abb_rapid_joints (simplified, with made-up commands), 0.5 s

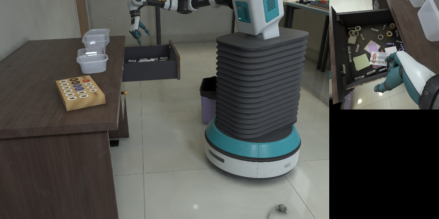R joints 33 76 80 96 -99 -23, 411 -562 726, -49 14 -86, 82 42 -40, 61, tips 15 -5 124, 15 98 125, 6 44 74, -10 40 66, -22 39 60. Torso joints 108. Base. Camera 1290 1174 1141, -45 -78 -42, -86 51 -3
MoveAbsJ [32.6,76.4,79.7,96.0,-98.6,-23.0], v10, fine, tool0;
g_MoveTo 60.8;
Set_thumb [14.5,-4.9,124.0];
Set_index [14.8,98.1,125.2];
Set_middle [6.3,43.7,74.0];
Set_ring [-9.8,40.3,65.7];
Set_little [-21.6,39.2,60.1];
Set_torso [108.2];
Set_base [0.0,0.0,0.0];

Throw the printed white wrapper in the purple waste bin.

MoveAbsJ [25.7,71.8,81.7,107.5,-80.6,-46.0], v200, fine, tool0;
g_MoveTo 60.4;
Set_thumb [14.6,-4.8,124.0];
Set_index [14.9,97.9,125.0];
Set_middle [6.3,43.9,73.6];
Set_ring [-9.8,40.3,65.8];
Set_little [-21.4,39.3,60.1];
